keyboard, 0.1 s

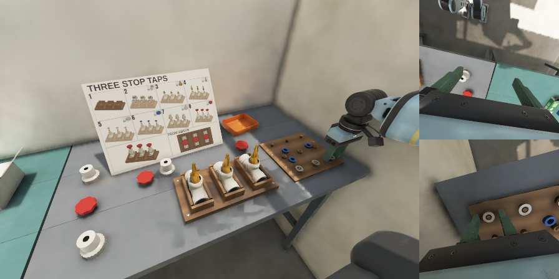R 441 421 436, 0 100 0, -93 0 -36, 42. L -321 254 13, 0 100 0, -93 0 -37, 110. Base. Camera 1249, 0 62 78, 100 0 0

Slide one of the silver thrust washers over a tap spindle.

R> x40
